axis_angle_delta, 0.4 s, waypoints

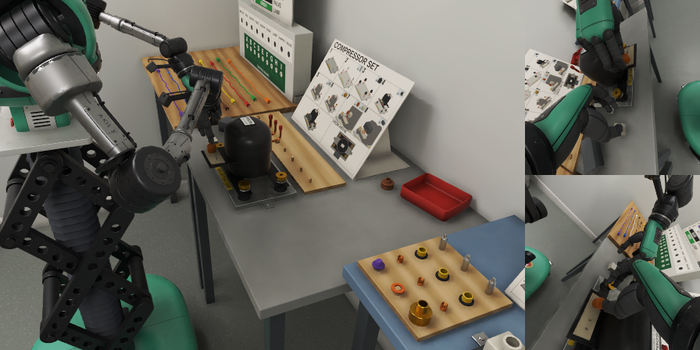R 347 -2 930, 16 0 -99, 0 100 0, 34, tips 15 22 124, 24 71 125, 6 71 125, -10 40 63, -21 39 59. L 361 136 906, 0 0 -100, -51 86 0, 31, tips 15 -24 124, 23 -70 126, 6 -70 125, -10 -40 66, -21 -39 59. Base. Camera 109 -1034 1485, 30 78 -55, 93 -36 -1

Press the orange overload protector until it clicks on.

right position: 0.0 0.1 -1.8; rotation: 0.88 -0.12 -0.45 0.2; gripper: 3.4; thumb: 0.0 0.0 0.0; index: 0.0 0.0 0.0; middle: 0.0 0.0 0.0; ring: 0.0 0.0 0.3; little: 0.0 0.0 0.0
left position: 0.0 0.0 0.0; gripper: 3.1; thumb: 0.0 0.0 0.0; index: 0.0 0.0 0.0; middle: 0.0 0.0 0.0; ring: 0.0 0.1 -0.1; little: 0.0 0.0 0.0
base: 0.0 0.0 0.0
